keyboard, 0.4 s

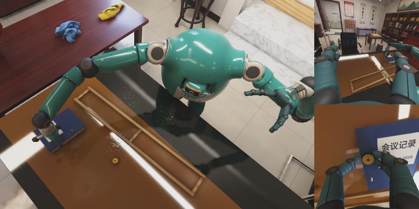R -409 1085 399, 0 100 1, -64 -1 77, 29, tips 0 -24 145, 12 22 146, -12 22 146. L 421 623 362, -89 7 -45, -46 -6 89, 126, tips 0 75 145, 12 -74 147, -12 -74 147. Base. Camera 1904, 8 86 51, 100 -9 0

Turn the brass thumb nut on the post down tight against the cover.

R> w1 q47 l1
